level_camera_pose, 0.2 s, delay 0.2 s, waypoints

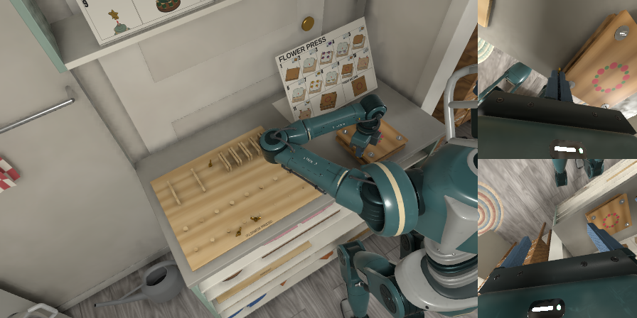R 642 659 696, 0 100 0, -99 0 -16, 110. L 305 894 680, 0 100 0, 61 1 79, 2. Base. Camera 980, -10 79 61, 99 12 0
R661665424500600500401500484110 L576724420500600500561501579002 B500500500

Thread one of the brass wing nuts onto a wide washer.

R661665424500600500401500485110 L601721431500600500537500593000
